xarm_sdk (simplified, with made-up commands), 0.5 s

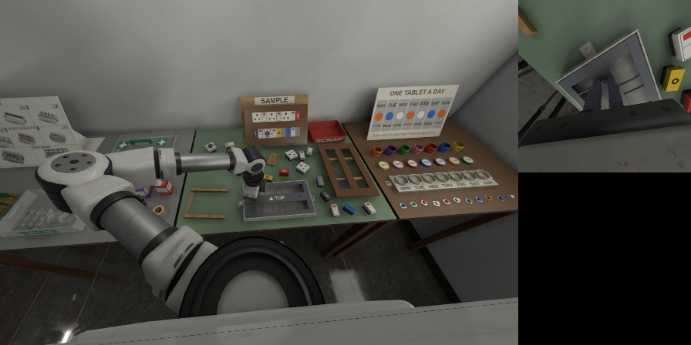R 584 -12 43, -1 0 -100, 95 -31 -1, 13. Base. Head -4 53. Camera 244 -6 649, 61 -5 -79, -8 -100 0
arm.set_servo_cartesian([583.8, -12.1, 42.9, -179.4, 0.0, 72.1])
arm.set_gripper_position(102)
base.move(0.0, 0.0, 0.0)
head.move(-4.4, 52.5)

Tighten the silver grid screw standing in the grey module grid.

arm.set_servo_cartesian([584.0, -11.8, 43.1, -179.5, -0.4, 77.4])
arm.set_gripper_position(0)
head.move(-4.5, 52.5)
